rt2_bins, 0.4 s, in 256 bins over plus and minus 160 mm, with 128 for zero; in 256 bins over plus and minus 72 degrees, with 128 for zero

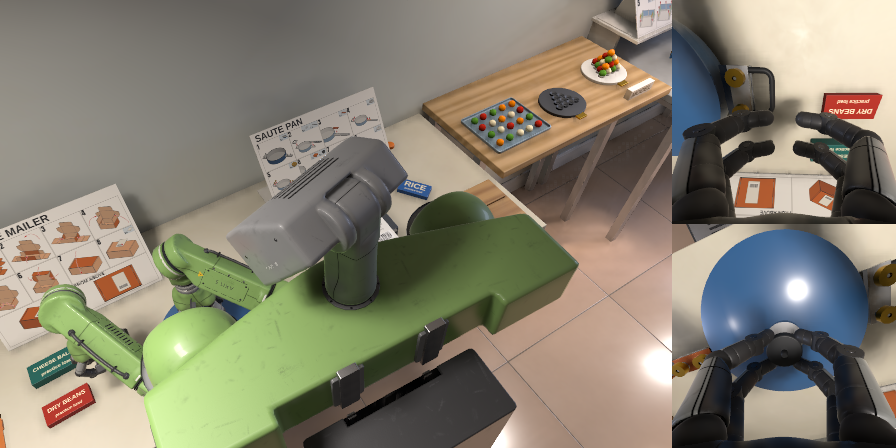R 459 180 939, 0 0 -100, 25 97 0, 21, tips 19 -18 146, 18 19 146, -18 18 146, -18 -17 146. L 457 410 942, 4 0 -100, -7 100 0, 21, tips 18 19 130, 18 -18 130, -18 -17 130, -18 18 130. Base. Camera -265 161 2041, 58 -28 -77, -47 -88 -3

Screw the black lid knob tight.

0 128 128 128 128 128 37 243 128 128 128 128 128 128 128 128 128 128 128 128 128 128 128 128 128 128 213 128 128 128 128 128 128 128 128 128 128 128 128 128 128 128
